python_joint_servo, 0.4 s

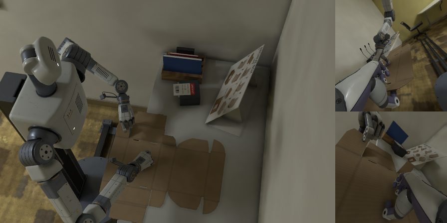R joints 33 32 -86 100 25 -25 14, 370 33 5, 8 19 -98, 37 91 20, 25, tips 17 19 106, 17 75 107, 6 43 75, -10 40 66, -21 39 60. L joints -41 38 -4 115 97 -45 -92, 235 183 40, 14 -37 -92, -34 86 -39, 24, tips 17 -19 106, 16 -74 107, 6 -43 74, -10 -40 66, -21 -39 60. Torso joints 770. Camera 686 -720 1793, -13 51 -85, 98 20 -3
right.servo_j([0.570, 0.563, -1.494, 1.738, 0.445, -0.444, 0.242])
right.gripper.move(0.025)
right.move_thumb(0.017, 0.019, 0.106)
right.move_index(0.017, 0.075, 0.107)
right.move_middle(0.006, 0.043, 0.075)
right.move_ring(-0.010, 0.040, 0.066)
right.move_little(-0.021, 0.039, 0.060)
left.servo_j([-0.714, 0.668, -0.062, 1.999, 1.685, -0.786, -1.605])
left.gripper.move(0.024)
left.move_thumb(0.017, -0.019, 0.106)
left.move_index(0.016, -0.074, 0.107)
left.move_middle(0.006, -0.043, 0.074)
left.move_ring(-0.010, -0.040, 0.066)
left.move_little(-0.021, -0.039, 0.060)
torso.move(0.770)

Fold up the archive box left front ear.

right.servo_j([0.559, 0.564, -1.494, 1.725, 0.439, -0.426, 0.242])
right.gripper.move(0.028)
right.move_thumb(0.020, 0.016, 0.107)
right.move_index(0.016, 0.075, 0.108)
right.move_ring(-0.010, 0.040, 0.067)
left.servo_j([-0.619, 0.619, -0.270, 2.186, 1.119, -0.747, -1.077])
left.move_thumb(0.016, -0.019, 0.106)
left.move_little(-0.022, -0.039, 0.060)
